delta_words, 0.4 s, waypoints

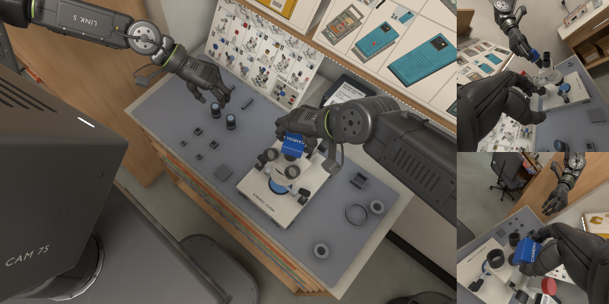R 112 593 292, 5 100 3, -80 2 60, 45, tips 13 12 105, 20 68 106, 6 71 106, -8 33 56, -18 33 50. L -66 612 414, 24 97 -9, -90 26 34, 40, tips 13 -13 104, 20 -66 105, 5 -65 105, -8 -34 55, -18 -33 50. Base. Camera 883, -4 91 42, 100 5 0

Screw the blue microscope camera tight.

R left 2 up 1 near 1 tipaway 1 cw 34 tipleft 2 close 16t500508499i499495499m499495499r500500499l500500499 L left 1 away 1 open 1t500500500i501500500m500500500r500500500l500500500 B500500500
